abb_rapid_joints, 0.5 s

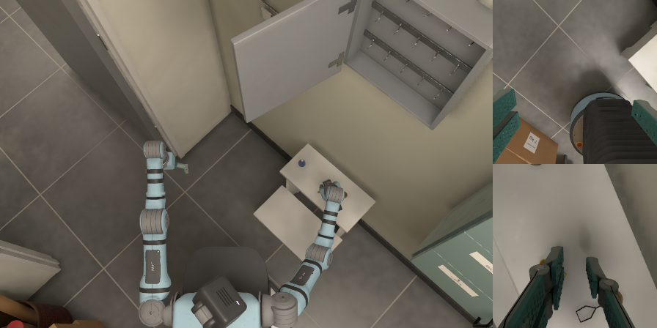R joints 43 28 60 27 -83 -37, 556 -418 543, 40 1 -92, 36 -92 15, 26. L joints 102 0 10 0 -112 0, 553 212 807, 0 0 -100, 0 -100 0, 120. Torso joints 18. Camera -17 -203 2444, 34 7 -94, 0 -100 -7
T_ROB_R: MoveAbsJ [43.0,28.2,59.7,27.1,-82.5,-37.0], vmax, fine, tool0;
T_ROB_R: g_MoveTo 26.3;
T_ROB_L: MoveAbsJ [101.9,0.0,9.8,0.0,-111.8,0.0], vmax, fine, tool0;
T_ROB_L: g_MoveTo 120.0;
Set_torso [18.5];

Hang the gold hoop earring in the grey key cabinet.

T_ROB_R: MoveAbsJ [43.1,27.5,57.8,26.0,-80.1,-37.6], vmax, fine, tool0;
T_ROB_L: MoveAbsJ [101.3,0.0,11.1,0.0,-112.5,0.0], vmax, fine, tool0;
